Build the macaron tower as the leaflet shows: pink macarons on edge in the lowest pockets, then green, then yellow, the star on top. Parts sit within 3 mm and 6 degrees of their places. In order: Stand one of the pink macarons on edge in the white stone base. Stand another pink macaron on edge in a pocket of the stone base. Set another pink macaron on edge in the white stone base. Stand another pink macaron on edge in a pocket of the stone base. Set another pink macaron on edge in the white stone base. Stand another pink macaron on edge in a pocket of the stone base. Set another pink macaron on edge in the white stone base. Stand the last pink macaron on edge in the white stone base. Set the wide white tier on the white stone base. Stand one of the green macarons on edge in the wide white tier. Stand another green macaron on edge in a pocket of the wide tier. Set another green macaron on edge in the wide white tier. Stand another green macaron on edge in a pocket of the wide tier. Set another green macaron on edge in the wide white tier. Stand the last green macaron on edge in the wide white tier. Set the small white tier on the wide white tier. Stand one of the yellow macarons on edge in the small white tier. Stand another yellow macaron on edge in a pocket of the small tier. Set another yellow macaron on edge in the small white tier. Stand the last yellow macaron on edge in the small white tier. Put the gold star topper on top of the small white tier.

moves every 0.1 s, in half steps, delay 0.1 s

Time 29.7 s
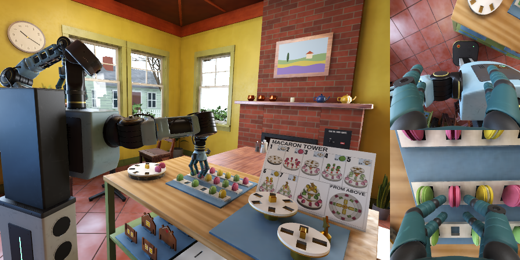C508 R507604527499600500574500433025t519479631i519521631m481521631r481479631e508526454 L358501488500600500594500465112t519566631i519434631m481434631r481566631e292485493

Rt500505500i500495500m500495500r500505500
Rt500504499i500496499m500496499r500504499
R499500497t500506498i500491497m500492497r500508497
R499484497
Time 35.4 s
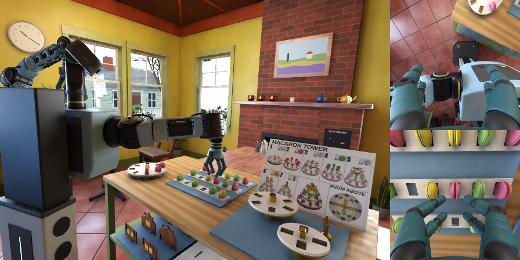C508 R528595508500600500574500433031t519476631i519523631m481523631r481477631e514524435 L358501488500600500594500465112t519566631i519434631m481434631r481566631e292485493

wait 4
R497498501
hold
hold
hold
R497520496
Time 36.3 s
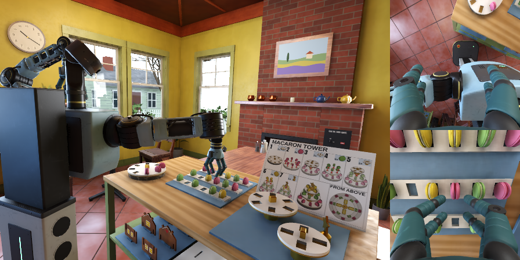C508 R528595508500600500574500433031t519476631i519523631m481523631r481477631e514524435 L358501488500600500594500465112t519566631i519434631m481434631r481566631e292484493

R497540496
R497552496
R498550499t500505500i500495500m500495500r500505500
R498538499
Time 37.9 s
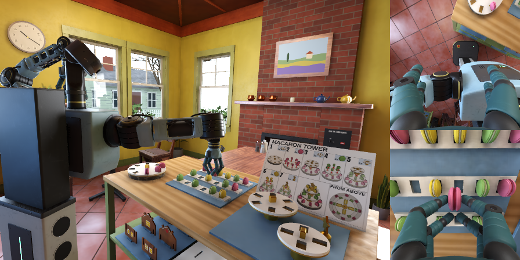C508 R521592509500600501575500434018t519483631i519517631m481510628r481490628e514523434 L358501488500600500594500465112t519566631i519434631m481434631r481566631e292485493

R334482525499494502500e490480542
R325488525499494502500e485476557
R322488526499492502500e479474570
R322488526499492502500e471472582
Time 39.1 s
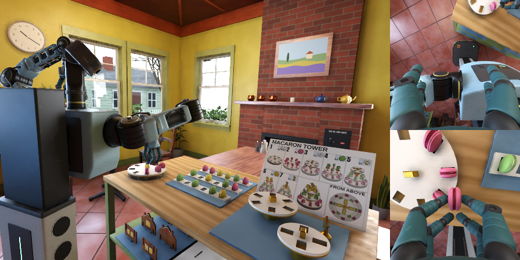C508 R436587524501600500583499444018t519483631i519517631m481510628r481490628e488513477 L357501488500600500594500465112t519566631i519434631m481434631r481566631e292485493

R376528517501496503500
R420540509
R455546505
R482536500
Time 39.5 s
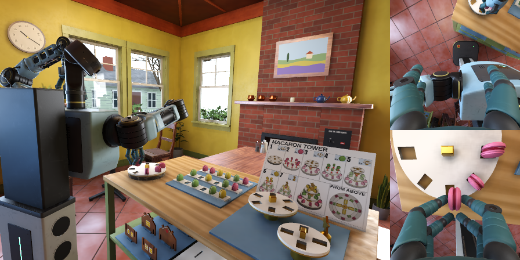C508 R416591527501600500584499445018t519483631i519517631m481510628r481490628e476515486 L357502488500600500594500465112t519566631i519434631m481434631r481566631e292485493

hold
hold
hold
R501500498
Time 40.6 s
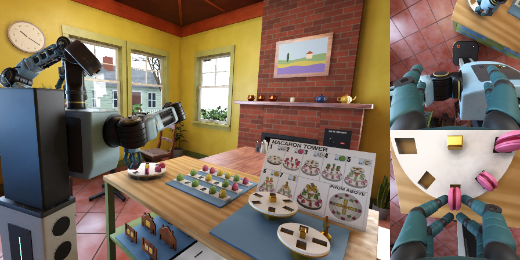C508 R415595527500600500584500445018t519483631i519517631m481510628r481490628e476517486 L357502488500600500594500465112t519566631i519434631m481434631r481566631e292485493

R502512496501500503500
R504526497
R504532497
R502526496502500501500
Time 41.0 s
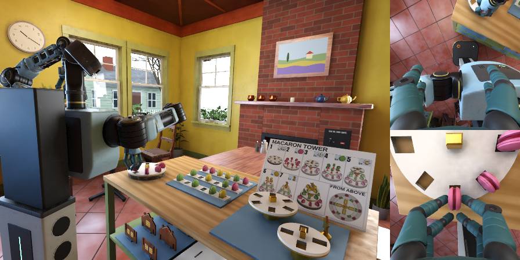C508 R415598527499600501584501445018t519483631i519517631m481510628r481490628e476519486 L357502488500600500594500465112t519566631i519434631m481434631r481566631e292485493

R501518498
R499510497t500503499i500494498
Rt500501499i500498499
R502498496t500499500i500501500m500501500r500499500
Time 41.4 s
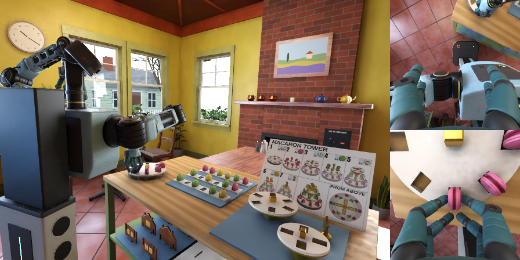C508 R415601527499600501584501445019t519482631i519517631m481510628r481490628e476520487 L357502488500600500594500465112t519566631i519434631m481434631r481566631e292485493

Rt500497500i500503500m500503500r500497500
R501490498t500495500i500505500m500506500r500494500
R501470498
R505450498m500507501r500493501
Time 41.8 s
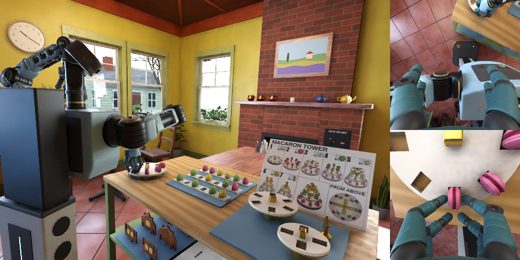C508 R415599527499600501584501445027t519478631i519521631m481514628r481486628e476519486 L357502488500600500594500465112t519566631i519434631m481434631r481566631e292485493

R528438489i500502500m500507502r500493502
R559442480m500507502r500493502
R602460470500502500500t500500501m500505502r500495502
R635480462
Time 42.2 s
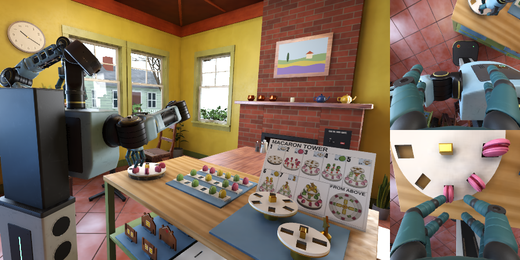C508 R423590524499600502584502445030t519477631i519523631m481521630r481479630e484514480 L357502488500600500594500465112t519566631i519434631m481434631r481566631e292485493

R656496454498504499500m500502501r500498501e604496402
R664504451498506499500e598504392
R664508452498506499500e588510385
R664508452498506499500m500501500e576518381
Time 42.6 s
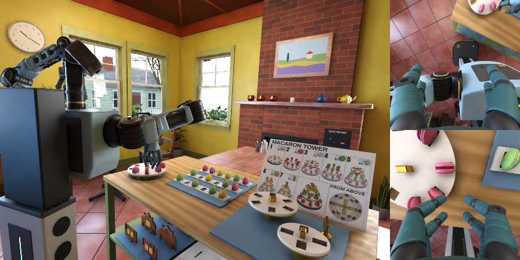C508 R450590517499600502582502443030t519477631i519523631m481523631r481477631e502515463 L358501488500600500594500465112t519566631i519434631m481434631r481566631e292485493

R664508452496506498500e565526381
R665508450496508498500e552526381
R665508450497508496500
R665508450499508497500
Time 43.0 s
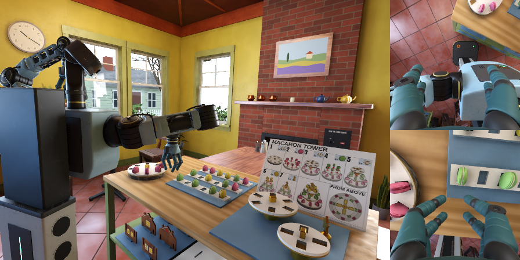C508 R478591510498600501580502440030t519477631i519523631m481524631r481477631e512519442 L358502488500600500594500465112t519566631i519434631m481434631r481566631e292485493

R665508450499508497500
R664508452
R666508452497506496500
R666508452497506496500
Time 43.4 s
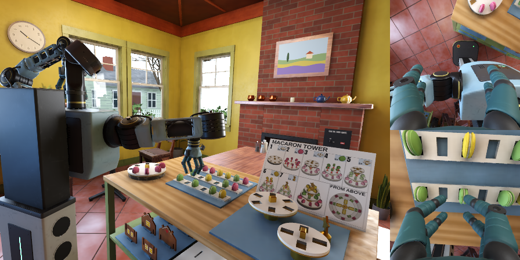C508 R505592502498600501578502437030t519477631i519523631m481524631r481477631e514525426 L358501488500600500594500465112t519566631i519434631m481434631r481566631e292485493

R667508451497508496500
R662508451e498506477
R655508452499506497500
R641506458
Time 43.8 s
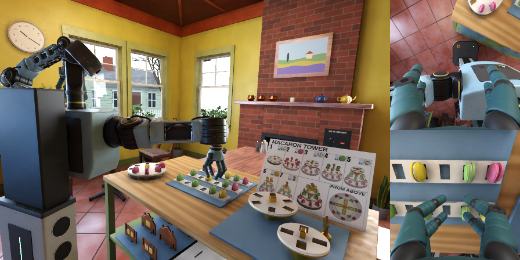C508 R533594494498600501575502434030t519477631i519523631m481524631r481477631e514527421 L358501488500600500594500465112t519566631i519434631m481434631r481566631e292485493

R611504465
R579502474
R546500484
R521498493499502497500
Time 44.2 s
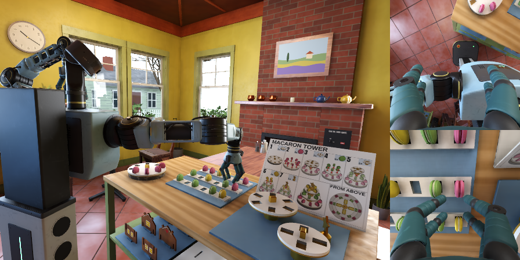C508 R548595490499600501574501433030t519477631i519523631m481524631r481477631e514527422 L358501488500600500594500465112t519566631i519434631m481434631r481566631e292485493

hold
hold
hold
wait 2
R496498500
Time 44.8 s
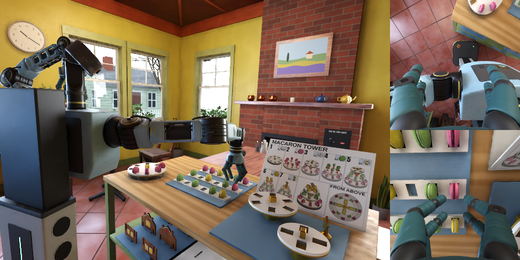C508 R549595489500600500574500433030t519477631i519523631m481524631r481477631e514527422 L358501488500600500594500465112t519566631i519434631m481434631r481566631e292485493

R494498499
hold
hold
hold
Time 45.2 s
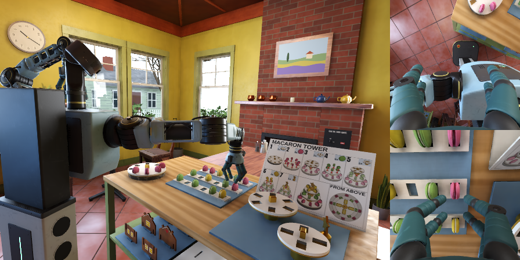C508 R549595489500600500574500433030t519477631i519523631m481524631r481477631e514527422 L358501488500600500594500465112t519566631i519434631m481434631r481566631e292485493

R496520498
R496540498
R496552498
R498548499t500506500i500495500m500495500r500505500
R498538499
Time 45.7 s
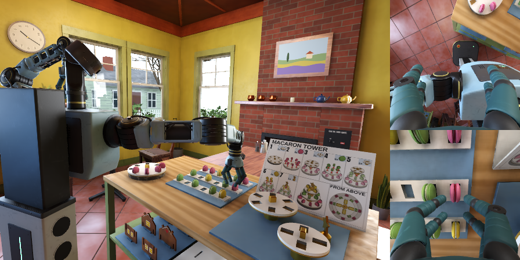C508 R549601489499600500574500433030t519477631i519523631m481524631r481477631e514528424 L358501488500600500594500465112t519566631i519434631m481434631r481566631e292485493

R499526497501500498500t500506500i500495500r500505500
R498514499t500504500i500495500m500495500r500505500
Rt500503499i500497499m500497499r500503499
Rt500506497i500492497m500493497r500507497
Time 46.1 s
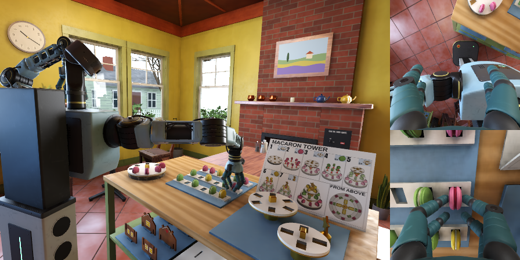C508 R549606489500600500574500433020t519483632i519519631m481518631r481483631e514529424 L358501488500600500594500465112t519566631i519434631m481434631r481566631e292485493

R498496499m500494498
R498474499t500506498i500491497m500494498r500506498
R496448498500498500500
R488426501500494500500
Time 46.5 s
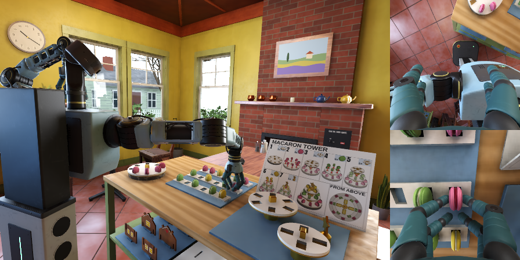C508 R549604490500600500574500433018t519484630i519518631m481512629r481489628e514528423 L358501488500600500594500465112t519566631i519434631m481434631r481566631e292485493

R475422506500488500500
R442438518500478500500
R407458530498466499500
R377474542498450499500
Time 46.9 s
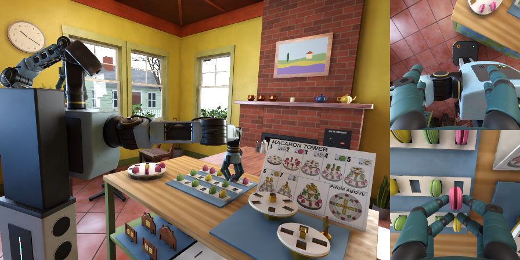C508 R543593491500600501579500439018t519484631i519518631m481511628r481490628e514527420 L358501488500600500594500465112t519566631i519434631m481434631r481566631e292485493

R358484548499438502500
R350488551499428502500
R347492552499420502500
R349492553499414502500e498478559
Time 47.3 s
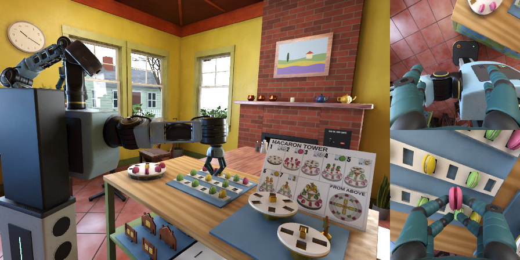C508 R521590499501600500596499471018t519484631i519518631m481510628r481490628e514526425 L358501488500600500594500465112t519566631i519434631m481434631r481566631e292485493

R350492556499410502500e494474571
R351490558499406502500e489472586
R351490558501404503500e482476596
R352490561501402503500e475476601
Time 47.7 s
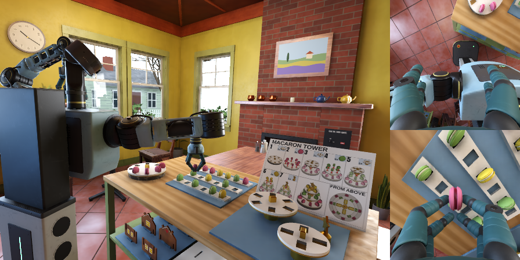C508 R496588509501600500597499523018t519484631i519518631m481510628r481490628e513521438 L358501488500600500594500465112t519566631i519434631m481434631r481566631e292484493

R349492562501402503500e465478608
R348492564501402503500e455484614
R347494567501404503500e442486618
R344496568499406502500e430492619
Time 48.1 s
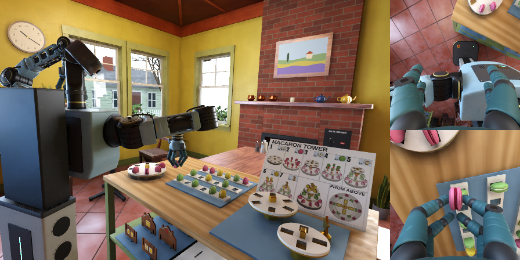C508 R471587520501600500570499571018t519484631i519518631m481510628r481490628e506518457 L358501488500600500594500465112t519566631i519434631m481434631r481566631e292484493

R343496570499408502500e418498618
R339498568501412503500e403502615
R338498567501418503500
R336500566501424503500
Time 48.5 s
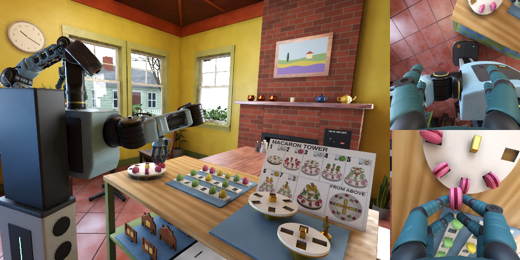C508 R446586532501600499525500597018t519484631i519518631m481510628r481490628e491518476 L357501488500600500594500465112t519566631i519434631m481434631r481566631e292485493

R339504564501432503500
R356516556503444504500
R382530545504458502500
R421542528504474502500
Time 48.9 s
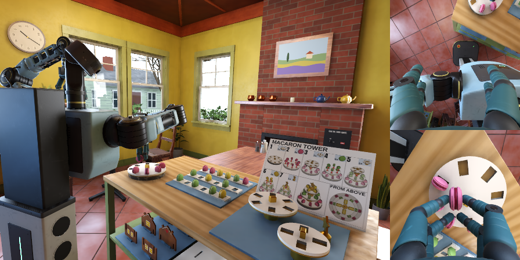C508 R420588543500600499488501599018t519484631i519518631m481510628r481491628e470522489 L357502488500600500594500465112t519566631i519434631m481434631r481566631e292485493

R458546513
R483534503
R496520500
R498506499
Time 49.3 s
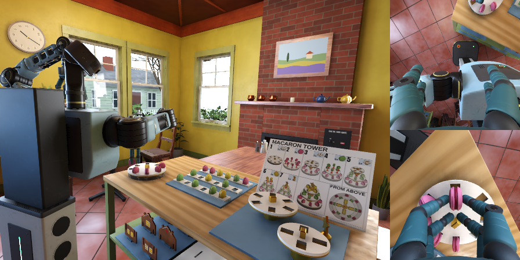C508 R413594546500600500480500598018t519484631i519518631m481510628r481491628e465525492 L357502488500600500594500465112t519566631i519434631m481434631r481566631e292485493

hold
hold
hold
hold
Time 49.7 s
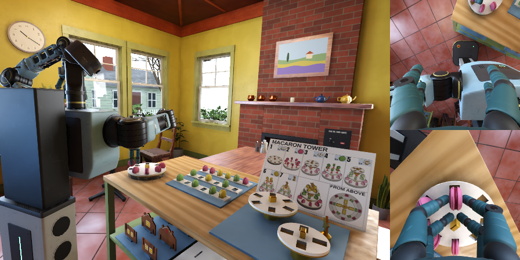C508 R413595546500600500480500598018t519484631i519518631m481510628r481491628e465526492 L357502488500600500594500465112t519566631i519434631m481434631r481566631e292485493

hold
R504500495
hold
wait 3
R502512496
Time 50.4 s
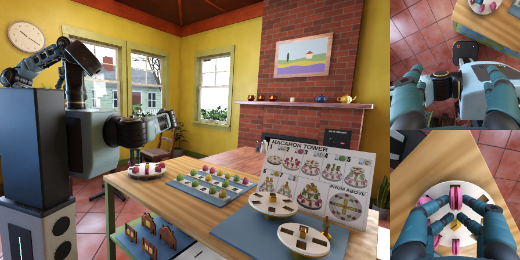C508 R413595546500600500480500598018t519484631i519518631m481510628r481491628e466526491 L357502488500600500594500465112t519566631i519434631m481434631r481566631e292485493

R504524497t500505499i500490497
R504530495
R502526496
R502518496
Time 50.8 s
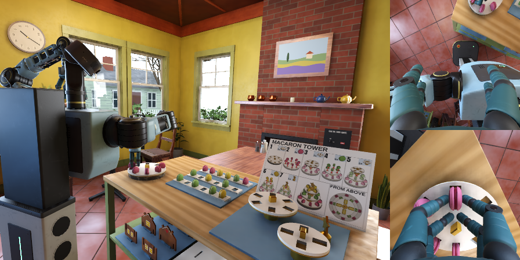C508 R413599545500600500480500598018t519484631i519518631m481510628r481491628e466528492 L357502488500600500594500465112t519566631i519434631m481434631r481566631e292485493

R501510498t500504499i500493498
Rt500501499i500498499
Rt500499500i500501500m500501500r500499500
R501496498t500497500i500503500m500503500r500497500
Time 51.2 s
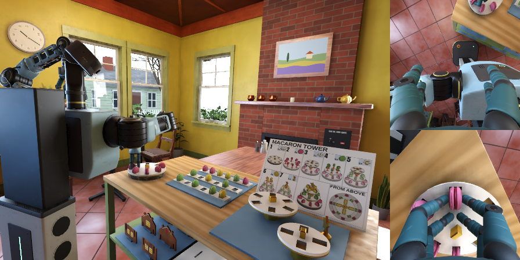C508 R413601545500600500480500598020t519483631i519519631m481510628r481490628e465528492 L357502488500600500594500465112t519566631i519434631m481434631r481566631e292485493

R502488496t500495500i500505500m500506500r500494500
R502464496t500493500i500507500m500509502r500490502
R508440497502504501500t500495500i500504500m500509502r500490502
R538432499501528498500t500498500i500501500m500507502r500492502e527458486
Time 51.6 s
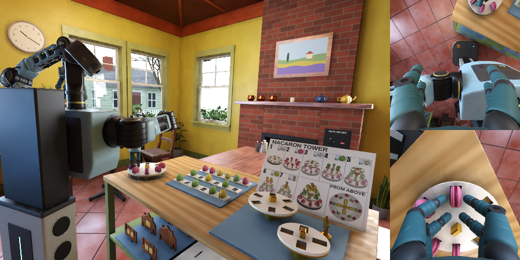C508 R414596545500600501480499598032t519476631i519524631m481518629r481482629e466526491 L357502488500600500594500465112t519566631i519434631m481434631r481566631e292485493

R570442499500556496500m500505501r500495501
R590462498500584496500m500503501r500497501
R594482495498600495500r500498501
R587494496496608494500
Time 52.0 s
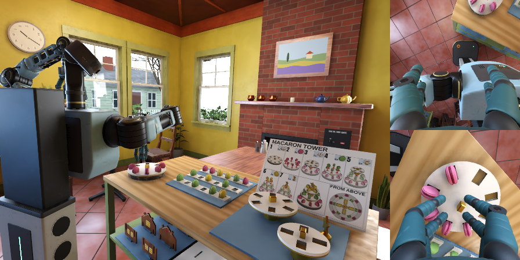C508 R426589545502600500521499598031t519476631i519524631m481523631r481478631e474520488 L357502488500600500594500465112t519566631i519434631m481434631r481566631e292485493

R576498495496610494500
R567498495496610494500m500501500
R563500495495610493500e517492488
R558500500494610495500e511492492
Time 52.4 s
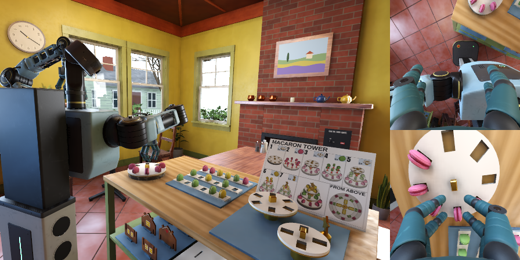C508 R439589545504600496575500566031t519476631i519524631m481523631r481477631e479519485 L357502488500600500594500465112t519566631i519434631m481434631r481566631e292485493

R553498501493612496500
R549498504495612497500
R548498506495612497500
R547500508494610499500
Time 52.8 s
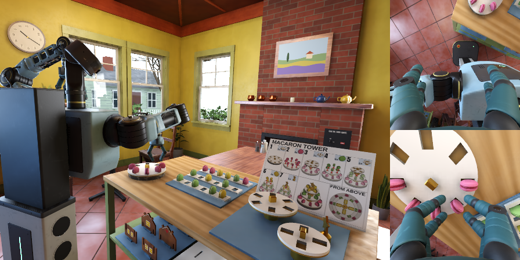C508 R447589546501599490600500506031t519476631i519524631m481524631r481477631e481519484 L357502488500600500594500465112t519566631i519434631m481434631r481566631e292485493

R547500510493610501500
R547500512493610501500
R547498514494610504500
R548498517496610505500
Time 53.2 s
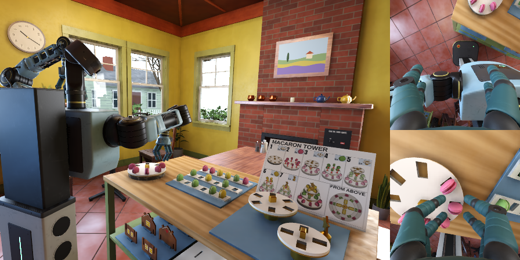C508 R455589548492599488583500445031t519476631i519524631m481524631r481477631e483520483 L357501488500600500594500465112t519566631i519434631m481434631r481566631e292485493

R549500518496610505500e514500489
R553500519496612505500e515498487
R555500520497612505500
R558500522499612506500
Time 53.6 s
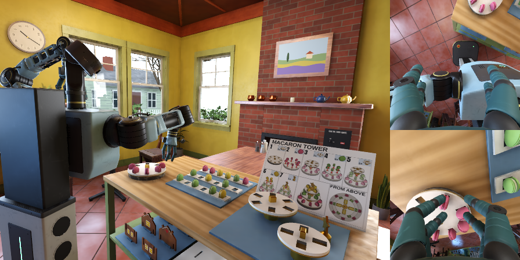C508 R463589552483598493532499405031t519476631i519524631m481524631r481477631e486520481 L357501488500600500594500465112t519566631i519434631m481434631r481566631e292485493

R559502520501610507500
R564502520501610507500
R566502519502610505500
R568502520504612506500
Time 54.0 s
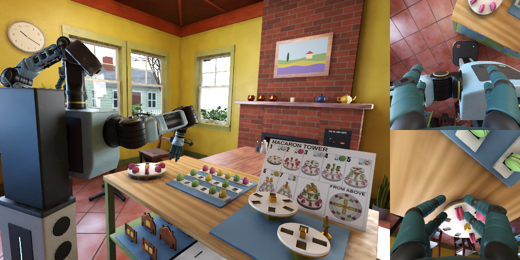C508 R474589556479597507469500405031t519476631i519524631m481524631r481477631e491521477 L357501488500600500594500465112t519566631i519434631m481434631r481566631e292485493

R571502519505612504500
R573504516506610505500
R575504515507610504500
R581504513507610504500
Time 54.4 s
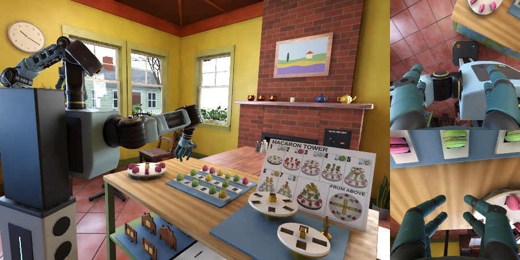C508 R486590559485597522418500443031t519476631i519524631m481524631r481477631e495519473 L357501488500600500594500465112t519566631i519434631m481434631r481566631e292485493

R583504512505612503500
R587506509506612501500e505502494
R589506508507612499500e501508503
R596506509508612497500e497520505
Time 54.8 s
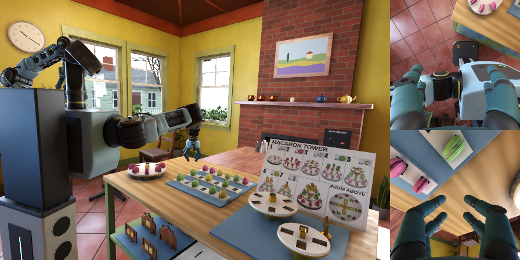C508 R501591562501596529400500505031t519476631i519524631m481524631r481477631e496519471 L357501488500600500594500465112t519566631i519434631m481434631r481566631e292485493

R601506507508608497500
R596508505506596496500
R583506503504578495500
R555504502503550495500
